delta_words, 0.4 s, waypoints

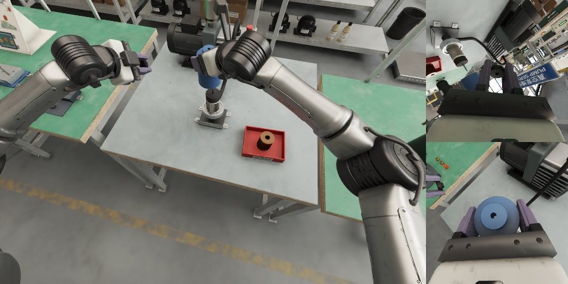R -14 337 441, -47 54 70, 83 0 56, 70. L -204 360 442, 41 60 69, -25 -65 72, 24. Camera 620, 0 88 47, 100 0 0

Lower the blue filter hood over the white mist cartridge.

R right 11 down 95 away 9 tipaway 0 close 8 L right 0 close 24
